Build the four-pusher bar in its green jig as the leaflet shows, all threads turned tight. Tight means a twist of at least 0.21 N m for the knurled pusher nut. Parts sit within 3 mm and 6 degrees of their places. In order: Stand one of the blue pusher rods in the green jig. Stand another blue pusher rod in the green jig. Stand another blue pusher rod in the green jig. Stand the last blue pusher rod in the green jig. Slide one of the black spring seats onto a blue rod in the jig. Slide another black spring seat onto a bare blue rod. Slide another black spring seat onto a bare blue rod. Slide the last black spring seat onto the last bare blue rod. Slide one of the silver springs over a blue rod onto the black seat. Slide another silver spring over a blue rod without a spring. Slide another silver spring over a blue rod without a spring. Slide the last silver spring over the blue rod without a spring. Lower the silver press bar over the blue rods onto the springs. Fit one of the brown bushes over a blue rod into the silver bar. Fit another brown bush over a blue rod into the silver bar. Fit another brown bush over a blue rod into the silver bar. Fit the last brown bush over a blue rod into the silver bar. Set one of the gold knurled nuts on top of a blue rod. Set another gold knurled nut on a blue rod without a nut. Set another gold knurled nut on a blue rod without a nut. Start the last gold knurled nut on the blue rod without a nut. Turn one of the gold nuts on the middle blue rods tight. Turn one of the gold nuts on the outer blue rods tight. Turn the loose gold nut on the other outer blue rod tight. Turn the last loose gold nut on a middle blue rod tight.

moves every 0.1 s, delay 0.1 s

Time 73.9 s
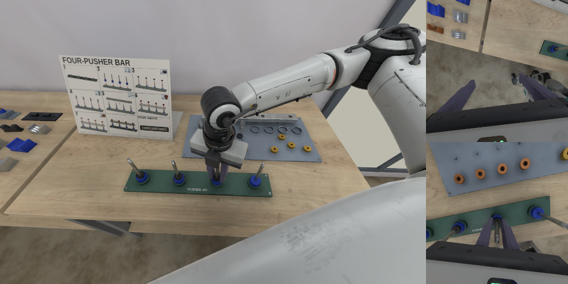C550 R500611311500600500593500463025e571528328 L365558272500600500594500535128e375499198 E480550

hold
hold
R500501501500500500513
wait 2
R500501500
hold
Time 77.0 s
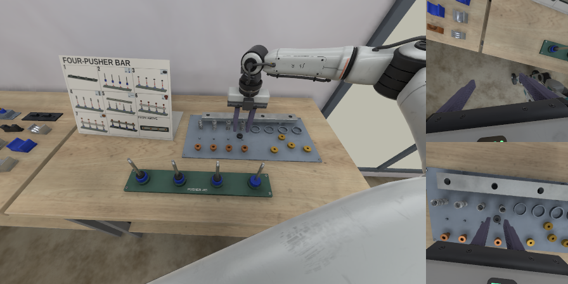C550 R524612364500600500600500497038e587532323 L365558272500600500594500535128e375499198 E480550

R500519499500496500500
R500516500
R500511500
hold
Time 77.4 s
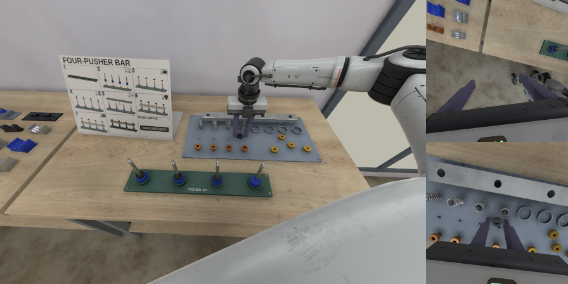C550 R524619364500600500600500501038e586535323 L365558272500600500594500535128e375499198 E480550

hold
hold
R500500500
R500500500500500500462
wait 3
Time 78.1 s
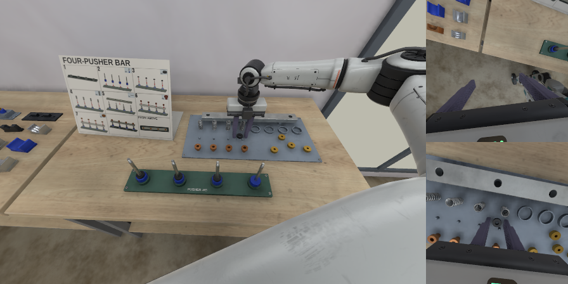C550 R524619364500600500600500501037e586535323 L365558272500600500594500535128e375499198 E480550

hold
hold
R500498500
R500486498
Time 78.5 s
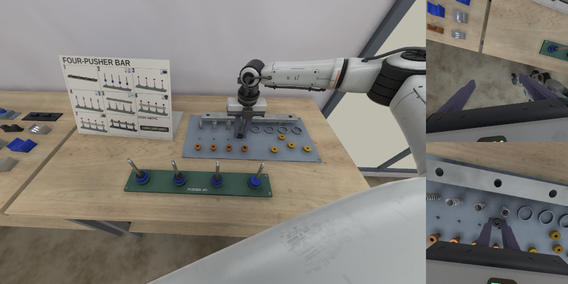C550 R524619364500600500600500501025e586535323 L365558272500600500594500535128e375499198 E480550

R501472494500501500500
R502464485500503500500e511482494
R503462476500505499500
R505465467499508499500
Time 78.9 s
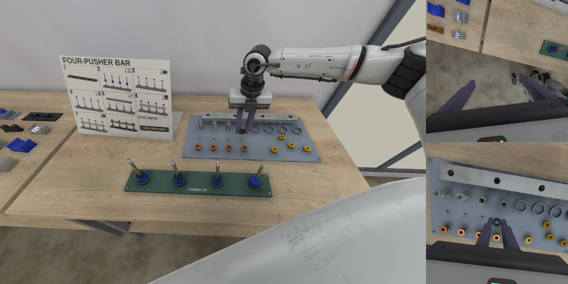C550 R525605358500600501600500497025e591528321 L365558272500600500594500535128e375499198 E480550

R506470459499509500500
R507474454499510500500
R508477450499511500500
R507480448499512500500
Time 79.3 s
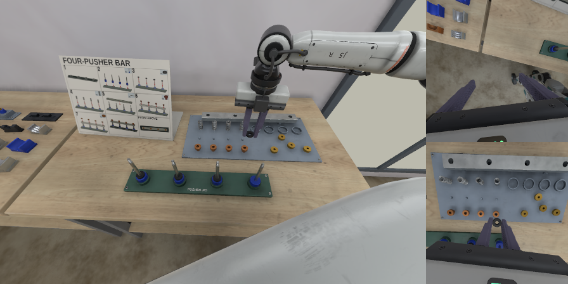C550 R528592338500600501598501481025e600525315 L365558272500600500594500535128e375499198 E480550

R507483449498512500500e516492486
R507486456498510500500
R505488464499508500500
R503492474499506500500
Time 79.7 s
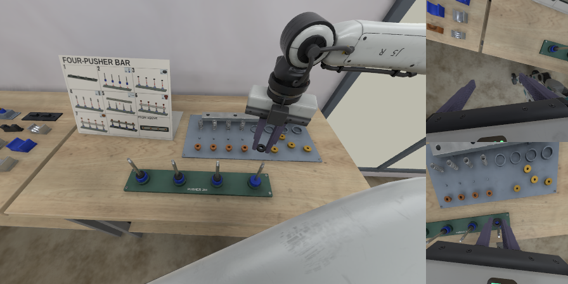C550 R531585319500600501594501467025e606522309 L365558272500600500594500535128e375499198 E480550

R502495483499504500500
R501497492
hold
R500500500
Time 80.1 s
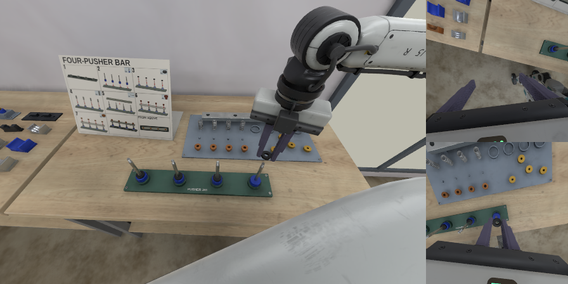C550 R532584314500600501593501463025e607522308 L365558272500600500594500535128e375498198 E480550

hold
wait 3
R497501493
R494502487
R495503490
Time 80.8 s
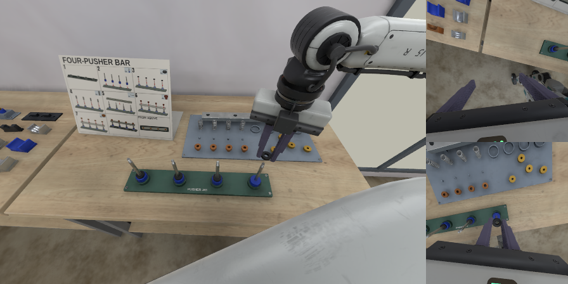C550 R531584312500600500593501463025e606521309 L365558272500600500594500535128e375498198 E480550

R498505495
R500507498
R500509500
R500511500
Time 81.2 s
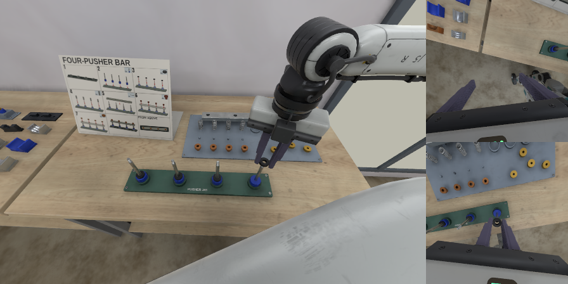C550 R530587310500600500593501463025e605522310 L365558272500600500594500535128e375498198 E480550

R500513500
R500518500
R500523500
R500528500e498507502
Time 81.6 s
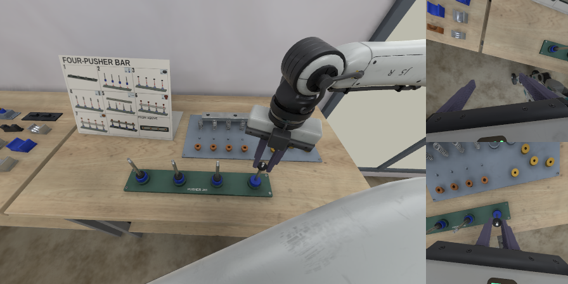C550 R530594310500600500593500463025e605525311 L365558272500600500594500535128e375499198 E480550

R500531500
R500530500500500500500
R500526500
R500518500
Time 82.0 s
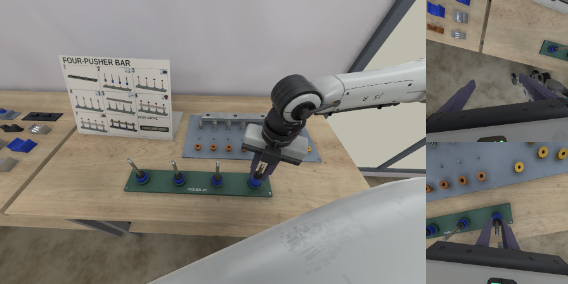C550 R530607310500600500593500463025e604530312 L365558272500600500594500535128e375499198 E480550

R500510500
R500504500
hold
hold
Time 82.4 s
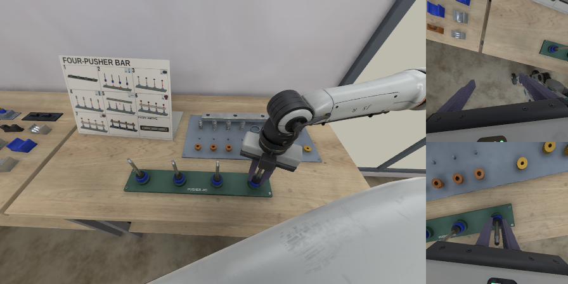C550 R530611310500600500593500463025e604531312 L365558272500600500594500535128e375499198 E480550

R500501500500500500513
hold
hold
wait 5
R501493504
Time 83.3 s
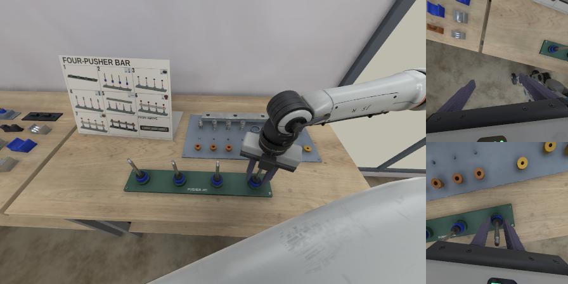C550 R530611310500600500593500463038e604531312 L365558272500600500594500535128e375499198 E480550

R504480512
R506473518
R506474518
R497480523
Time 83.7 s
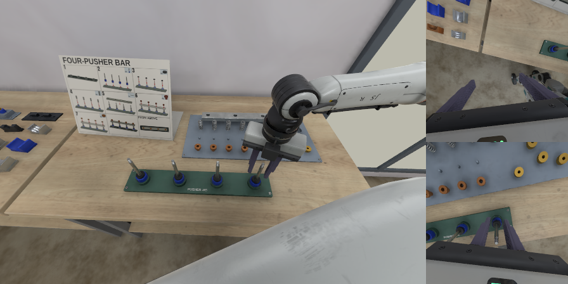C550 R532603315500600500593500463038e607528310 L365558272500600500594500535128e375499198 E480550

R484485533e480490515
R472491541e469490523
R463496546e458491527
R459499547
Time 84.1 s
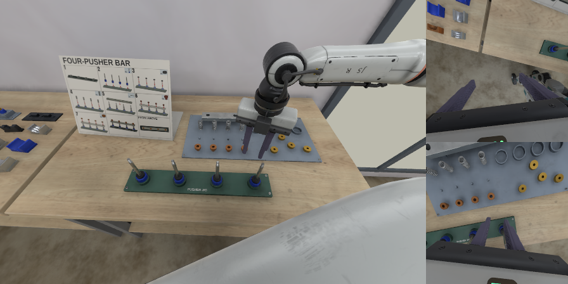C550 R523597331500600500593500463038e594524318 L365558272500600500594500535128e375499198 E480550

R458500547
R458501547
R457501548
R458502547
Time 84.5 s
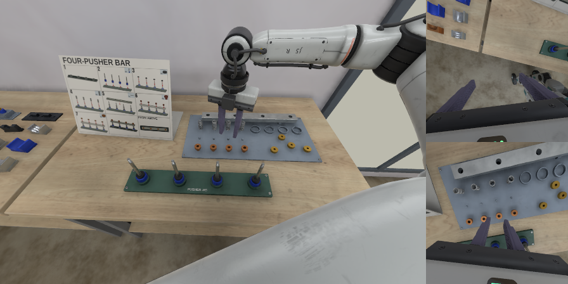C550 R505597351500600499593499463038e572524327 L365558272500600500594500535128e375499198 E480550

R459504546
R462508542
R468512536
R478515526
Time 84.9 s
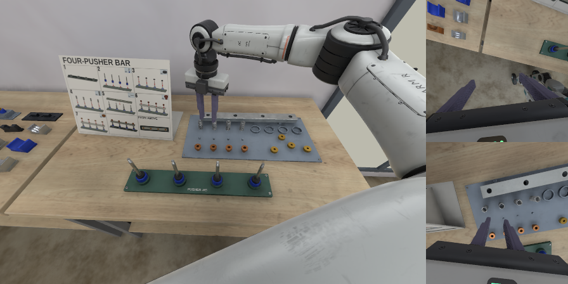C550 R488599370500600499593499463038e547529329 L365558272500600500594500535128e375499198 E480550

R488516515
R495512507
R498506503
hold
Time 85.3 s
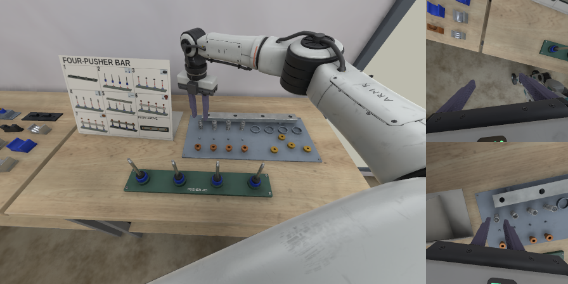C550 R483604375500600500593500463038e540532328 L365558272500600500594500535128e375499198 E480550

hold
hold
hold
R500512500500500500497
R500523499500501500497
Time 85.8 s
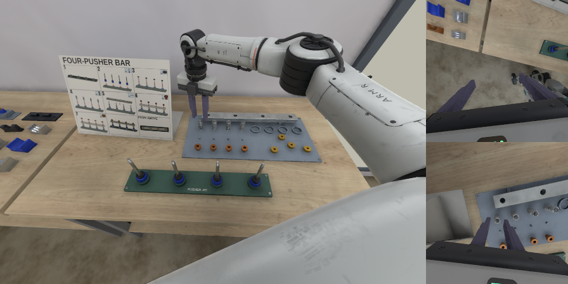C550 R482605376500600500593500463038e540533328 L365558272500600500594500535128e375499198 E480550

R500524499
R500517499500500500500
R500509499
hold
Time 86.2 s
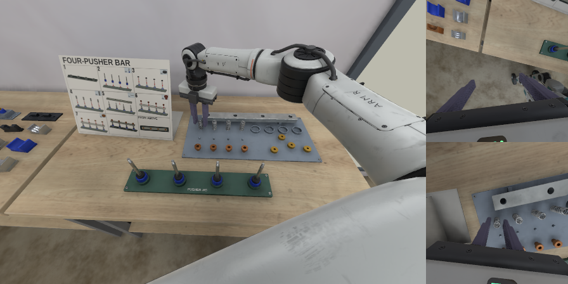C550 R483614375500600500593500463035e540537328 L365558272500600500594500535128e375499198 E480550

hold
R500500501500500500465
hold
hold
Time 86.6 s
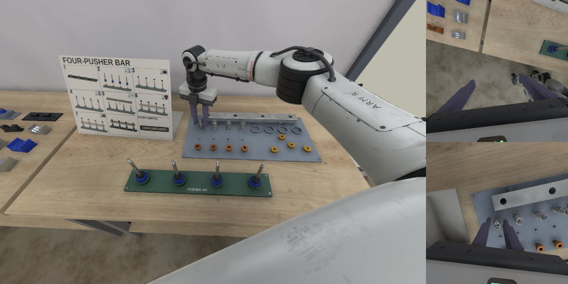C550 R483614376500600500593500463035e540537328 L365558272500600500594500535128e375499198 E480550

hold
hold
hold
R499497500
R499486500
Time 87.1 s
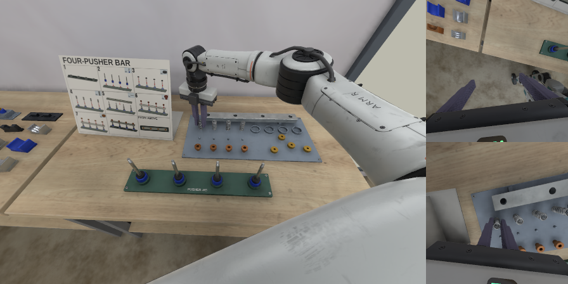C550 R483614376500600500593500463021e540537328 L365558272500600500594500535128e375499198 E480550

R500474499
R499471497
R496473492
R489476479e505482499
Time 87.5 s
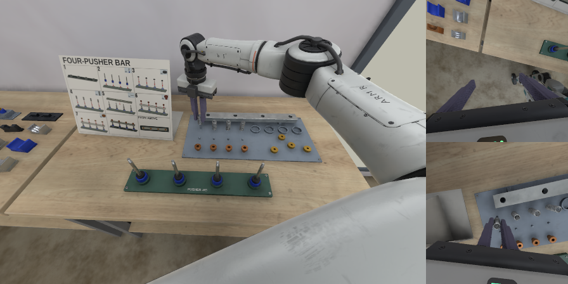C550 R482604375500600500593500463021e541531328 L365558272500600500594500535128e375499198 E480550

R481478466
R476480457
R472482453
R469484452
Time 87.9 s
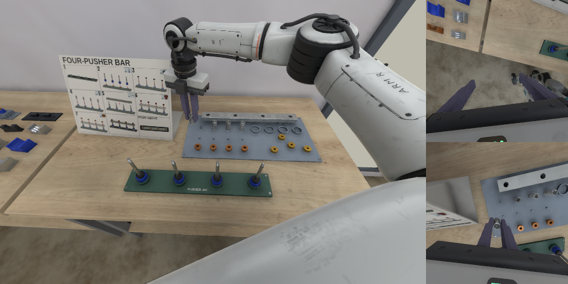C550 R473594359500600501593500463021e541523328 L365558272500600500594500535128e375499198 E480550

R467484453
R465484455
R464484456
R463485458
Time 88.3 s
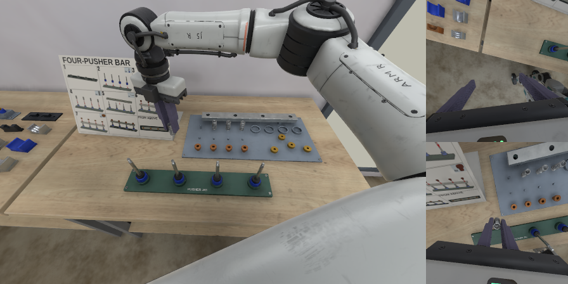C550 R458587338500600500593500463021e530519324 L365558272500600500594500535128e375498198 E480550

R464485460
R469487466
R474489473
R482493481
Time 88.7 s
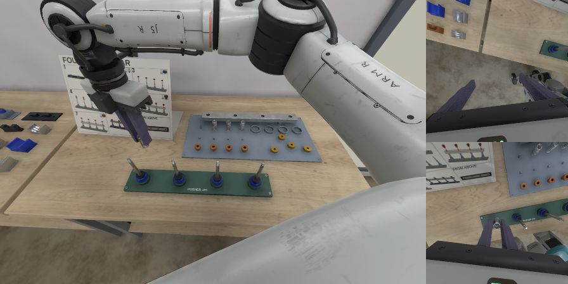C550 R444580322500600500593500463021e517516317 L365558272500600500594500535128e375498198 E480550

R488496488
R494498495
R498499499
hold
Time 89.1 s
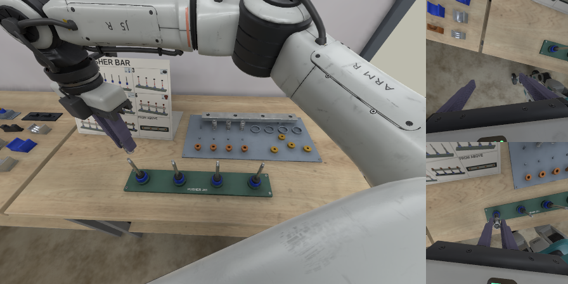C550 R439579317500600500593500463021e514515315 L365558272500600500594500535128e375499198 E480550

hold
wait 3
R498500493
R495501488
R496503490
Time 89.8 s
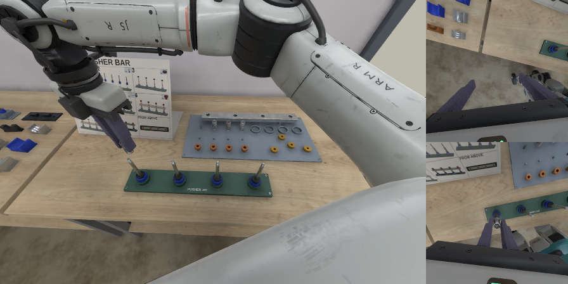C550 R439579315500600500593500463021e513515314 L365558272500600500594500535128e375499198 E480550

R498505495
R500507499
R500509500
R500511500
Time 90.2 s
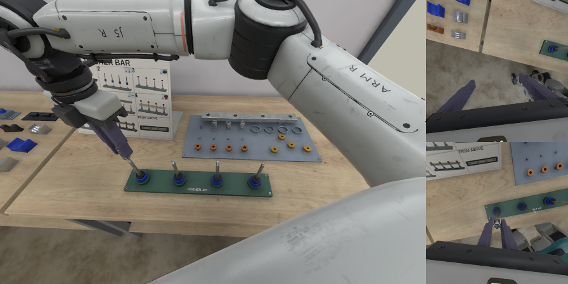C550 R438581313500600500593500463021e513517315 L365558272500600500594500535128e375499198 E480550

R500514500
R500518500
R500523500
R500528500e500510502
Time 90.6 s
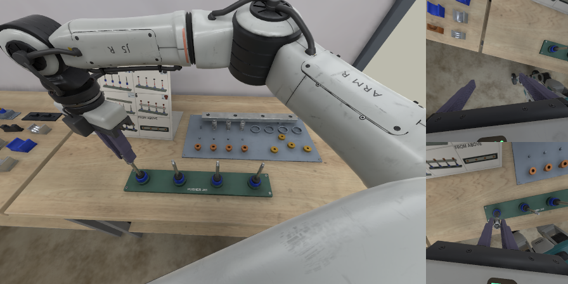C550 R438589313500600500593500463021e513521316 L365558272500600500594500535128e375499198 E480550

R500531500
R500526500
R500519500
R500513500
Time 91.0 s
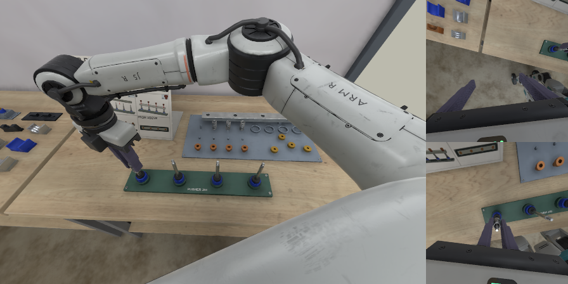C550 R438600313500600500593500463021e512525316 L365558272500600500594500535128e375498198 E480550

R500509500
R500505500
hold
hold
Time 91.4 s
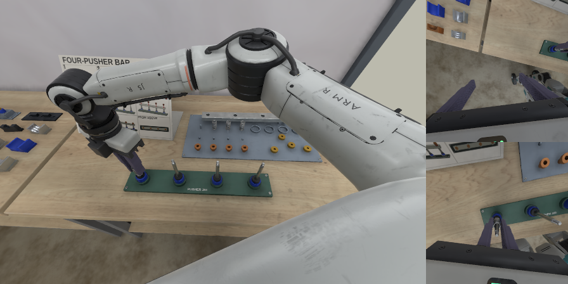C550 R438604313500600500593500463021e512527316 L365558272500600500594500535128e375498198 E480550

R500500500500500500515
hold
hold
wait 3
R500492501
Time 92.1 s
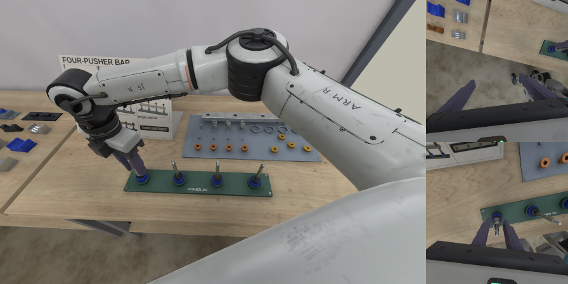C550 R438604313500600500593500463036e512527316 L365558272500600500594500535128e375498198 E480550

R500478501
R502466502
R504459504
R507457507
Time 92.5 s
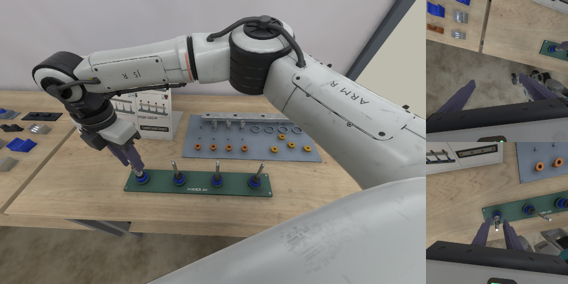C550 R439593314500600500593500463036e514520316 L365558272500600500594500535128e375498198 E480550

R512457512
R519464519
R526475526
R531491531
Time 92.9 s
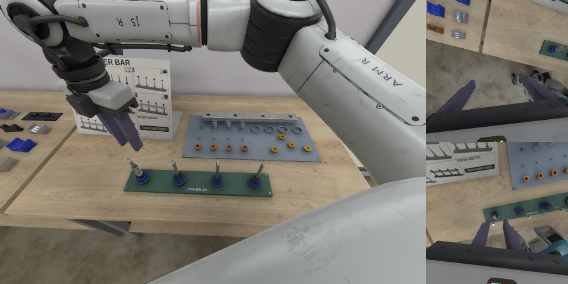C550 R445575321500600500593500463036e522513319 L365558272500600500594500535128e375499198 E480550

R535506536
R538517538
R538523539
R537525539
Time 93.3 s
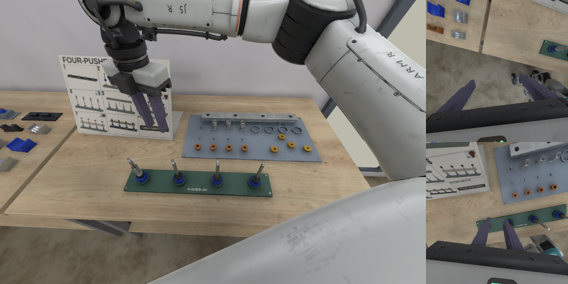C550 R461579337500600500593500463036e537517325 L365558272500600500594499535128e375499198 E480550

R537525538
R538525538e529510506
R538525538
R537525537
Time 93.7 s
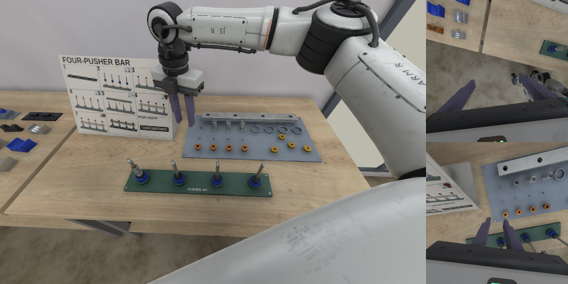C550 R477590354500600500593500463036e549522328 L365558272500600500594499535128e375499198 E480550

R536524537
R532522534
R527518528
R521514521
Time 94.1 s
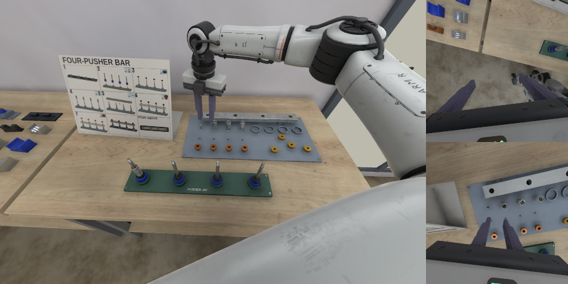C550 R492601369500600499593500463036e556528329 L365558272500600500594500535128e375499198 E480550

R514509515
R508505509
hold
hold
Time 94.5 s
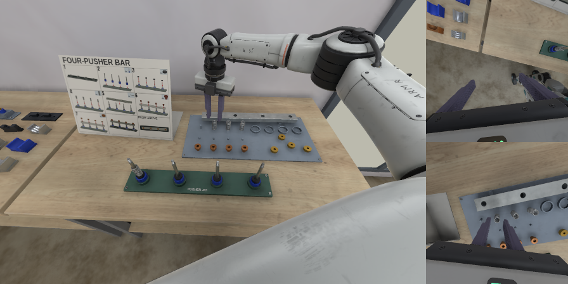C550 R498604375500600500593500463036e557530330 L365558272500600500594500535128e375499198 E480550

hold
hold
hold
R499513499
